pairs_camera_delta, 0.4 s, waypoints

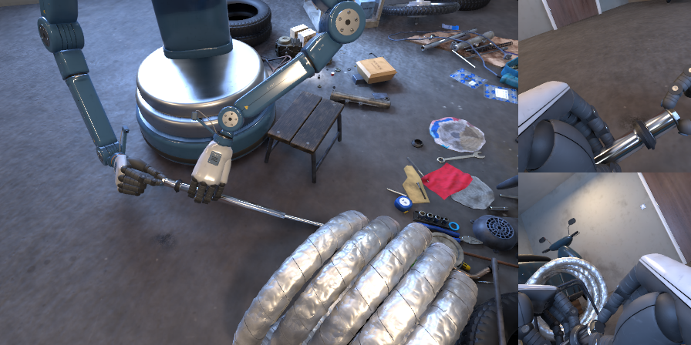R -339 27 1087, 95 33 1, -10 32 -94, 7, tips 21 47 176, 22 86 178, 9 63 93, -14 60 83, -31 58 75. L -214 59 1091, -35 60 72, 17 -71 68, 23, tips 20 -44 177, 29 -88 178, 5 -88 177, -18 -88 173, -40 -87 155. Camera 1002, -3 -64 -77

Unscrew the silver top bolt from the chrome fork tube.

R: position x=+1 y=+2 z=-1 rotation rx=-13.3 ry=-4.1 rz=-1.6 grip=-7 thumb thumb_x=+0 thumb_y=+4 thumb_z=-1 index index_x=+1 index_y=-4 index_z=-1 middle middle_x=+0 middle_y=+0 middle_z=+3 ring ring_x=+0 ring_y=-1 ring_z=+2 little little_x=+1 little_y=-1 little_z=+2 | L: position x=-1 y=-1 z=-1 rotation rx=+0.2 ry=-0.1 rz=-0.1 grip=-15 thumb thumb_x=+4 thumb_y=-27 thumb_z=-8 index index_x=+0 index_y=+11 index_z=-3 middle middle_x=+1 middle_y=+10 middle_z=-4 ring ring_x=+0 ring_y=+3 ring_z=-1 little little_x=+0 little_y=+0 little_z=+0
